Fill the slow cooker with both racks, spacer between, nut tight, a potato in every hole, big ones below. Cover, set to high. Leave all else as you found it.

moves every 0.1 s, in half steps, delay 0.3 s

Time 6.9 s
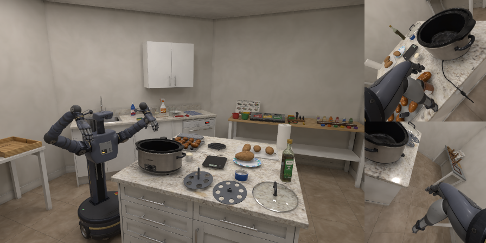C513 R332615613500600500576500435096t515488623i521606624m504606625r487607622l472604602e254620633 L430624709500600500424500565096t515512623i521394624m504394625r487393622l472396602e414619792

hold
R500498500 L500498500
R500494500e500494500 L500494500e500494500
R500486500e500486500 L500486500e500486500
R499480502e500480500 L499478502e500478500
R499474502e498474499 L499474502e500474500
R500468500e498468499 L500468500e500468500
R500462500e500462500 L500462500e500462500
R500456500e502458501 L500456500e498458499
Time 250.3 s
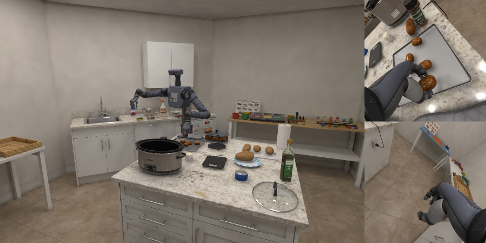C513 R354608907500600500450500414022t515521624i515573626m507543574r490540566l479539559e370578999 L510660791506597523526476594034t515478624i524430625m506430625r490459556l478459551e573620855

L559422518495506501500
L578446524495506501500
L591468527494506503500
L599486529495506501500
L601496529495506501500
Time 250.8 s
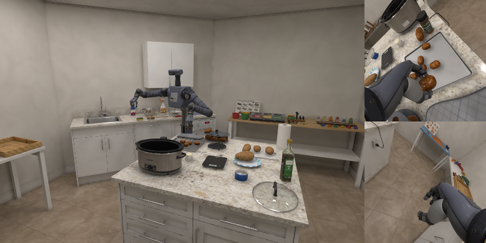C513 R354608907500600500450500414022t515521624i515573626m507543574r490540566l479539559e370578999 L519640793506598518530481593033t515478624i524430625m506430625r490457556l478458551e580615858

L600500528495506501500
L600502528495506501500
L600502530495506501500
L600500530495506501500
L599500529495506501500
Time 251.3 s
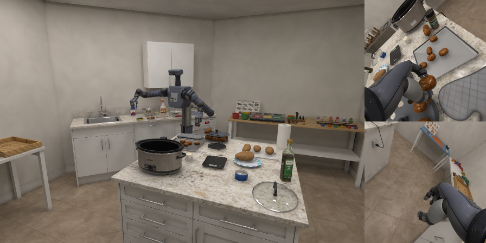C513 R354608907500600500450500414022t515521624i515573626m507543574r490540566l479539559e370578999 L545635800504599512536488593033t515478624i524430625m506430625r490457555l478458551e586619880

L600500528494506503500
L600502528494506503500
L597506528495506501500
L583528525495508501500
L565554519495506501500
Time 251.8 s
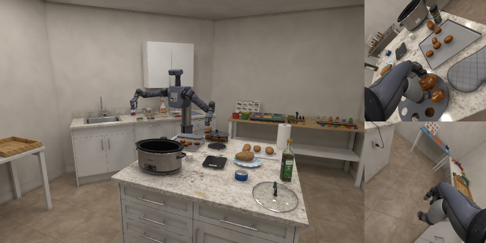C513 R354608907500600500450500414022t515521624i515573626m507543574r490540566l479539559e370578999 L573636808502600506541494591033t515478624i524430625m506430625r490457555l478458551e588619898

L540566511495504501500
L516564505
L504552500
L500538500t501487497i499507498m500506498
L500520500t500496499i500502499m500502499
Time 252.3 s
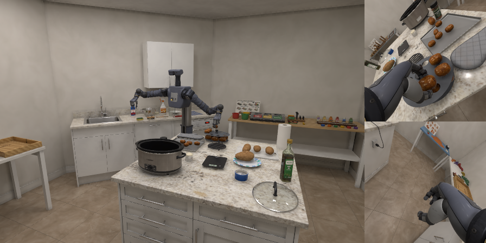C513 R354608907500600500450500414022t515521624i515573626m507543574r490540566l479539559e370578999 L592646814500600500547500588033t515478624i524430625m506430625r490457555l478458551e586620906

Lt500501500i500499500m500499500
Lt500502500i500498500m500498500
Lt500503500i500497500m500497500
L500502500t500504500i500496500m500496500
Lt500504500i500495500m500495500r500502504l500500503
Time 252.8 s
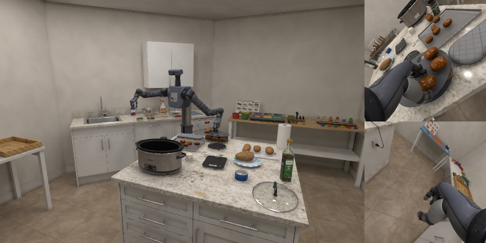C513 R354608907500600500450500414022t515521624i515573626m507543574r490540566l479539559e370578999 L593654814500600500547500588036t515479624i524428625m506428625r490457555l478458551e583623907

Ll500501503
Lr500502507l501502506
Lr500500504l500501503
L500496500r500500503l500500503
L500482500r500500502l500500502
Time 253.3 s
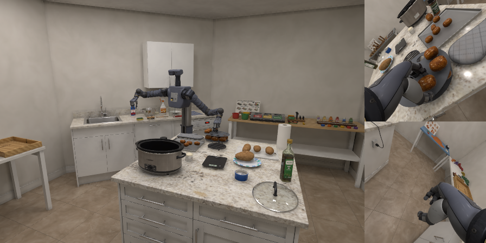C513 R354608907500600500450500414022t515521624i515573626m507543574r490540566l479539559e370578999 L593654814500600500547500588046t514484624i524423625m507423625r490459559l478459554e583623907

L499462497r500500502
L492438491r500500502
L480424479r500500502l500500501
L462434462
L447454444r500501501
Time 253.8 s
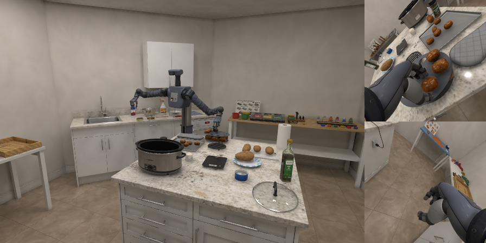C513 R354608907500600500450500414022t515521624i515573626m507543574r490540566l479539559e370578999 L593649813500600500547500588047t514484624i524422625m507422625r490459564l478460558e584621906

L436478431l501501501
L432494426m500499500
L431498428
L431498428500498500500i500499500
L431498428
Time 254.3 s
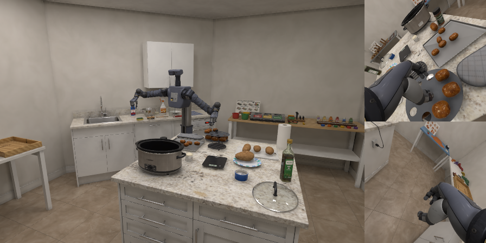C513 R354608907500600500450500414022t515521624i515573626m507543574r490540566l479539559e370578999 L580636800500600500547500588047t514484624i524422625m507422625r490460566l479461559e589617894

L431500428
L431500428
L431500428t501501500m500499500
L431504428
L433512431497498501500
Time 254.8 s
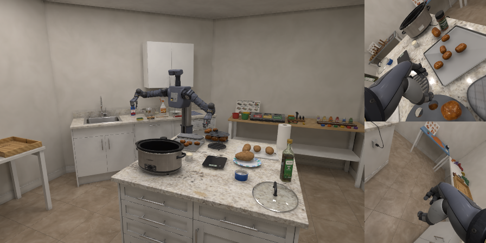C513 R354608907500600500450500414022t515521624i515573626m507543574r490540566l479539559e370578999 L561636780500600501546499589048t514484624i524421625m507421625r490460566l479461560e588615875

L439532437
L449556448
L465574464
L480580479
L491566492
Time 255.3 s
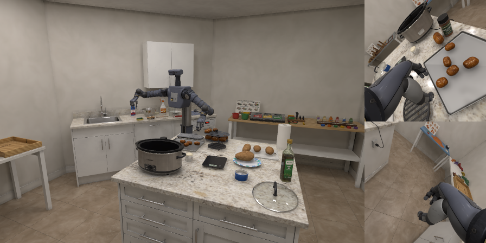C513 R354608907500600500450500414022t515521624i515573626m507543574r490540566l479539559e370578999 L543641761500600500545500589049t515485624i524421625m507421625r490460566l479461560e582610856

L495546497
L498522499
L499508502
hold
hold
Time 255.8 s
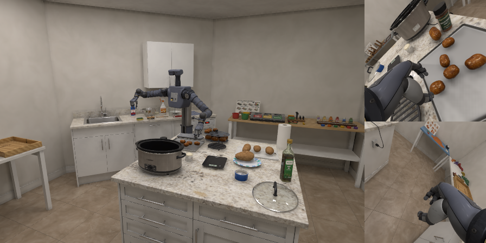C513 R354608907500600500450500414022t515521624i515573626m507543574r490540566l479539559e370578999 L539657757500600500545500589049t515485624i524421625m507421625r490460566l479461560e577614852

L500518500
L500538500500502500500
L500554500502504501500
L497560501
L499554502500502500500
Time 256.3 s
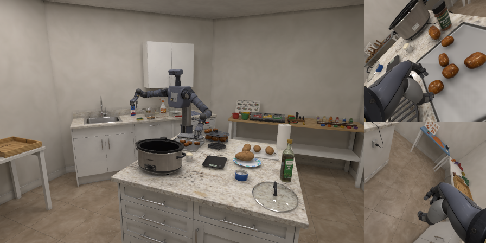C513 R354608907500600500450500414022t515521624i515573626m507543574r490540566l479539559e370578999 L539660757500600500545500589049t515485624i524421625m507421625r490460566l479461560e576615853

L500540500
L500520500
hold
hold
Lt500496500i500504500m500504500
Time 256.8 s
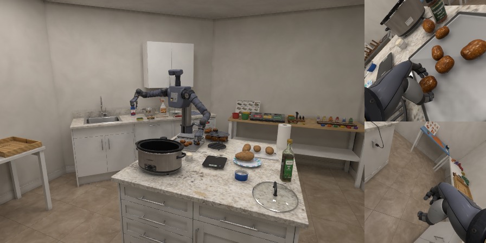C513 R354608907500600500450500414022t515521624i515573626m507543574r490540566l479539559e370578999 L538673757500600500547500588049t515485624i524421625m507421625r490460566l479461560e572619853

Lt500488500i500512500m500512500
Lm500512500
Lt500489500i500510500m500511500
Lt500498499i500500499m500500499
Lt501490498i499502499m499501498r500499498l500499498
Lt502483496i499505498m499504497r500500497l501500497
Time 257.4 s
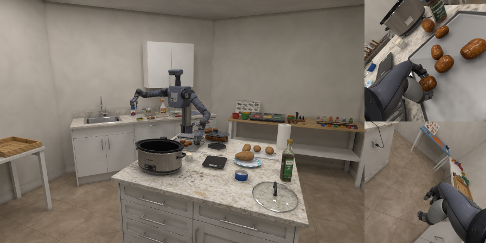C513 R354608907500600500450500414022t515521624i515573626m507543574r490540566l479539559e370578999 L539674757500600500547500588035t515479624i524429626m507429626r490460566l479461560e572619853

Li499507498m499506497
L500498500t501484496i499510498m500509497r500500497l501500497
L500486500m500509498r500500497
L500474500l500500498
L500462500r500500497l500500498
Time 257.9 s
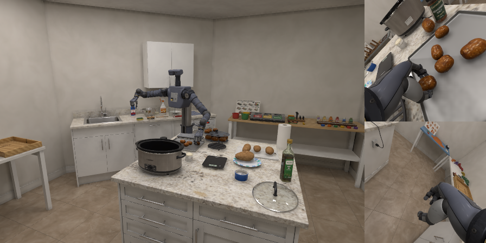C513 R354608907500600500450500414022t515521624i515573626m507543574r490540566l479539559e370578999 L539674757500600500547500588034t516477624i524428625m506429625r490460563l479461557e572619853

L499456502
L500458500r500499497l500499498
L500472500
L500486500
Lr499499498l500499499
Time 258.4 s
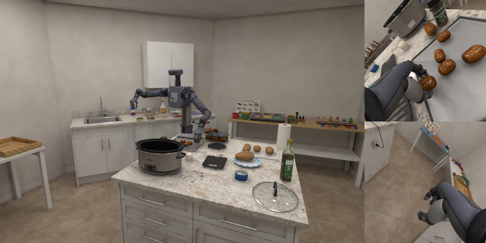C513 R354608907500600500450500414022t515521624i515573626m507543574r490540566l479539559e370578999 L539666757500600500547500588033t515478624i524429625m506430625r491460559l479461554e574617853

L500498500
hold
L500496500r500498499l500499499
L502482504
L506462506
L511436509
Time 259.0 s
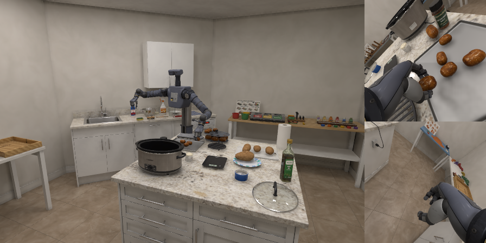C513 R354608907500600500450500414022t515521624i515573626m507543574r490540566l479539559e370578999 L539662757500600500547500588033t515478624i524429625m506430625r490459556l478459552e575616853

L518418513
L529414521
L544422532
L558440543
L571462553
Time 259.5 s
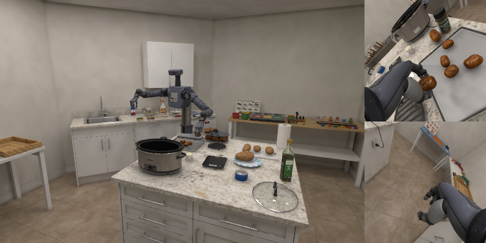C513 R354608907500600500450500414022t515521624i515573626m507543574r490540566l479539559e370578999 L541649759500600500547500588033t515478624i524429625m506430625r490457556l478458551e579612854

L579482559
L582494559
L582502559
L580508558501498498500
L568532551
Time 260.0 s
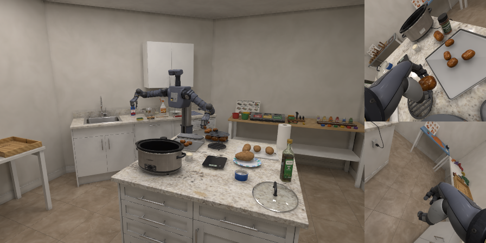C513 R354608907500600500450500414022t515521624i515573626m507543574r490540566l479539559e370578999 L557635771500600499547501588033t515478624i524429625m506430625r490457556l478458551e586612865

L550558538
L529568521
L513564510
L503550502
L500536500500500500500t500487498i499507499m500505499
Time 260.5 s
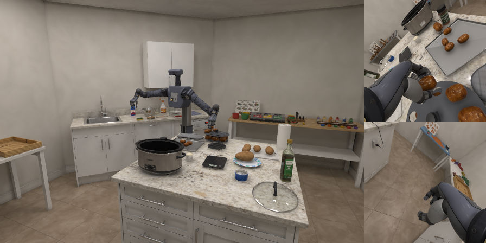C513 R354608907500600500450500414022t515521624i515573626m507543574r490540566l479539559e370578999 L576642785500600500546500589033t515478624i524429625m506430625r490457556l478458551e588617880

L500518500t500496500i500502500m500502500
Lt500501500i500499500m500499500
L500500500t500502500i500498500m500498500
Lt500503500i500497500m500497500
Lt500504500i500496500m500496500
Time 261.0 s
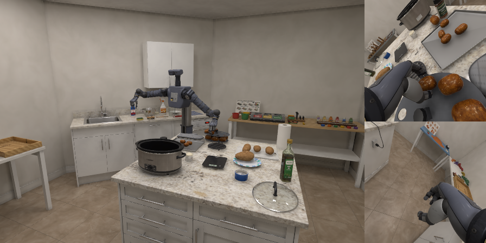C513 R354608907500600500450500414022t515521624i515573626m507543574r490540566l479539559e370578999 L578654786500600500547500588034t515478624i524429625m506429626r490457556l478458551e585620883

Lt500505500i500495500m500495500r500502504l501502502
Lt500503500r500501503l500501503
Lr500502507l501502506
Lr500500504l500501505
L500496500r500501503l500501502
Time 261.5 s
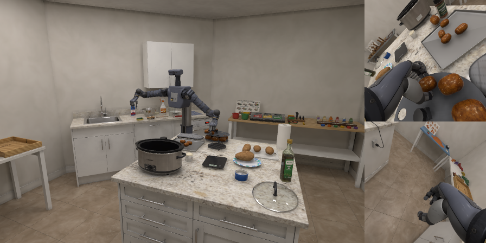C513 R354608907500600500450500414022t515521624i515573626m507543574r490540566l479539559e370578999 L578654786500600500547500588044t515483624i524424625m506424626r490457556l478458551e585621883

L497478501r500500502l500500502
L496456500r500500502
L483432497r500500502
L465420493r500500502l500500502
L437436489
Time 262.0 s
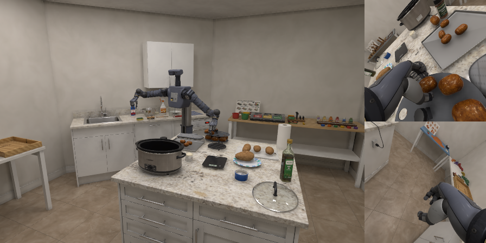C513 R354608907500600500450500414022t515521624i515573626m507543574r490540566l479539559e370578999 L578652786500600500547500588048t515485624i524422625m506422626r490459563l478461557e586620883

L411464486m500499500r500501501
L397484482
L394496480
L394500480
L394500480499498502500t500501500i500499500e488492454
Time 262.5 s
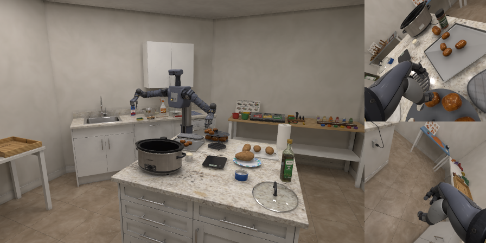C513 R354608907500600500450500414022t515521624i515573626m507543574r490540566l479539559e370578999 L565636783500600500547500588048t515485624i524422625m506422626r490459566l478461560e587616877

L395498481
L394498483
L393502482
L395508481
L403526481
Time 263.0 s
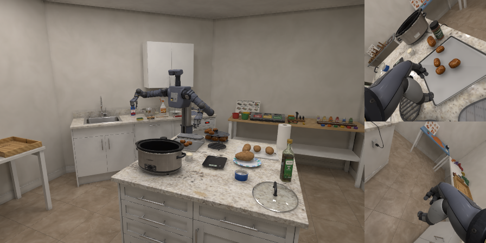C513 R354608907500600500450500414022t515521624i515573626m507543574r490540566l479539559e370578999 L536635778500600500546500589049t515485624i524421625m506421626r490460566l478461560e584615864

L414548485
L439572490
L465586493
L483574497
L493550500
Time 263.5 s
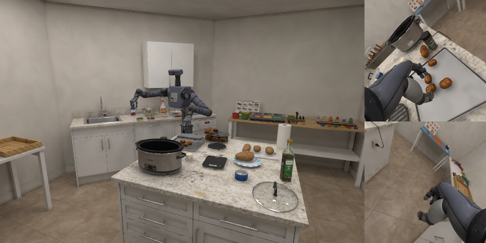C513 R354608907500600500450500414022t515521624i515573626m507543574r490540566l479539559e370578999 L508641773501600500546500589049t515486624i524421625m506421626r490460566l478461560e575613849

L497526501
hold
hold
hold
L502518501
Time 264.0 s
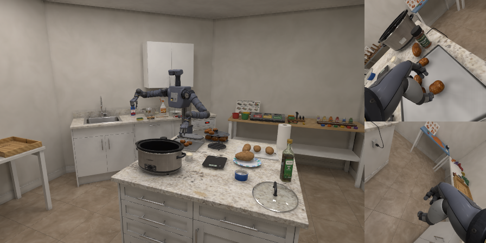C513 R354608907500600500450500414022t515521624i515573626m507543574r490540566l479539559e370578999 L503657772500600500546500589049t515486624i524421625m506421626r490460566l478461560e570619851

L502538501
L499556502
L500562500
L500554500
L500538500
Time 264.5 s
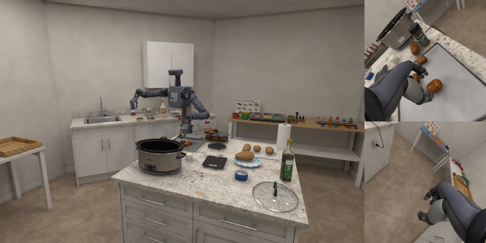C513 R354608907500600500450500414022t515521624i515573626m507543574r490540566l479539559e370578999 L503663772500600500546500589049t515486624i524421625m506421626r490460566l478461560e570621852

L499520502500500500500
hold
L500500500
Lt500495500i500504500m500505500
Lt500488500i500512500m500513500
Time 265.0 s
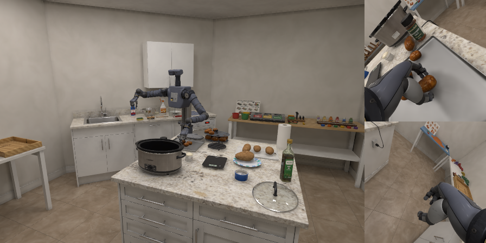C513 R354608907500600500450500414022t515521624i515573626m507543574r490540566l479539559e370578999 L503674773500600500546500589049t515486624i524421625m506421626r490460566l478461560e567624855

Lt500488500i500512500
Lt500489500i500511500m500506500
Lt501497499i499501499m500502498
Lt501489497i499503498m500505497r500500498l501500498
Lt502483496i498506498m499508497r500500497
Lt502482495i499508498m499508497l501500497
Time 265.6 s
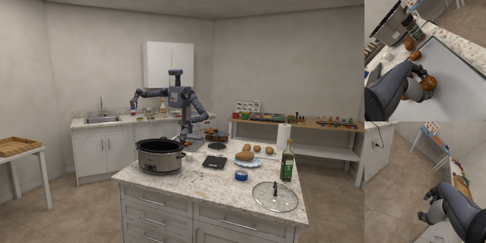C513 R354608907500600500450500414022t515521624i515573626m507543574r490540566l479539559e370578999 L503674773500600500546500589035t514480625i524430626m507430627r490460566l478461560e567624855

L500498500t501482496m500509498r500500497
L500486500i499509498m500510497r500500497l501500498
L500472500l500500498
L500462500r500500497l500500498
L500456500
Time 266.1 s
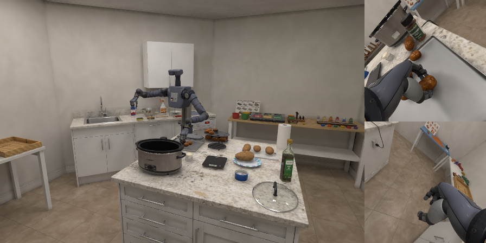C513 R354608907500600500450500414022t515521624i515573626m507543574r490540566l479539559e370578999 L503674773500600500546500589033t515478624i524429625m506430625r490460563l479461557e567624855

L500460500t501483496r500499497l500499498
L500472500
L500486500
Lr499499498l500499498
hold
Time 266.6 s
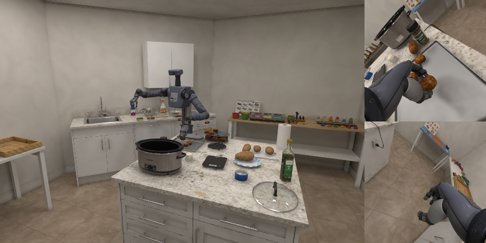C513 R354608907500600500450500414022t515521624i515573626m507543574r490540566l479539559e370578999 L503664773500600500546500589033t515478624i523429625m506430625r490460559l479460554e569621853

hold
L503480502r500498499
L508456502
L516430505
L523416509
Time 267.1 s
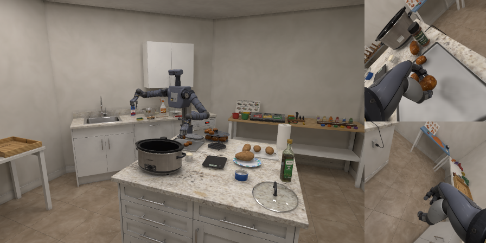C513 R354608907500600500450500414022t515521624i515573626m507543574r490540566l479539559e370578999 L503662773500600500546500589033t515478624i523429625m506430625r490459556l478459551e569621852

L539412513
L558422520
L578444524
L592466528
L598484531
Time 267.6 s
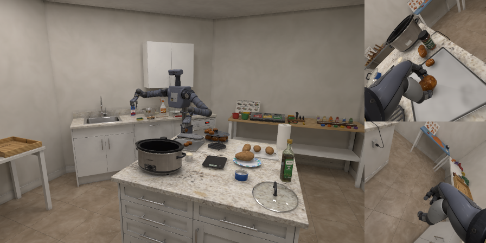C513 R354608907500600500450500414022t515521624i515573626m507543574r490540566l479539559e370578999 L510642775500600499546501589033t515478624i523429625m506430625r490457556l478459551e576614851

L600496530
L602502531501502498500
L602502531
L602500531
L602500531
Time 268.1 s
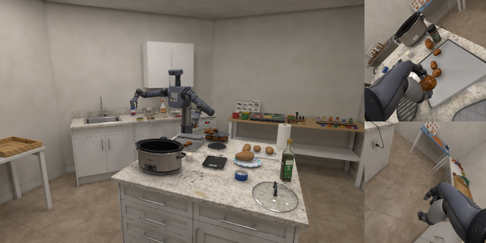C513 R354608907500600500450500414022t515521624i515573626m507543574r490540566l479539559e370578999 L535635782499600500546501589033t515478624i523429625m506430625r490457556l478459551e585614866

L601502533
L599500532t500483496
L600500530
L600500530
L599500532
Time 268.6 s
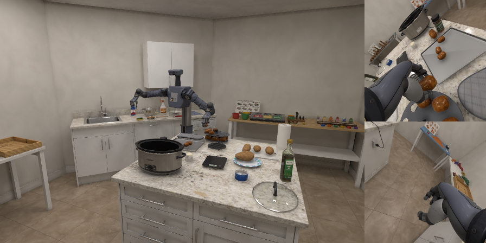C513 R354608907500600500450500414022t515521624i515573626m507543574r490540566l479539559e370578999 L563635791500600500547501588033t515478624i523429625m506430625r490457556l478459551e589616883

L599500532
L600500530
L596504530
L583526527
L569552521501500498500
